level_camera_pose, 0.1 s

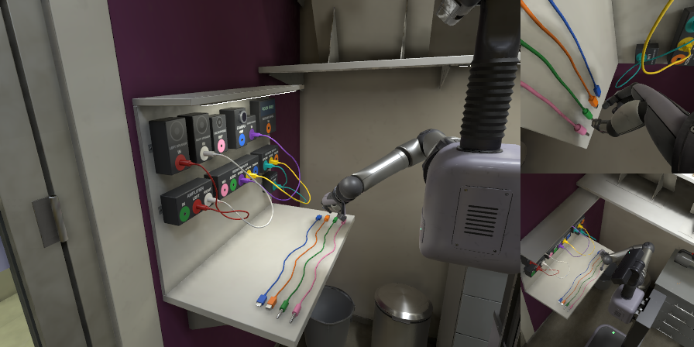R 252 483 1046, 36 81 46, -74 -4 67, 14, tips 13 21 105, 13 58 105, 5 37 63, -8 34 56. Base. Camera 534, -1 30 96, 100 4 0
R563621512536581546426496567014t500500500i500500500m500500500r500500500 B500500500

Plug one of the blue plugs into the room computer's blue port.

R555620518536571561416497554015m500500499
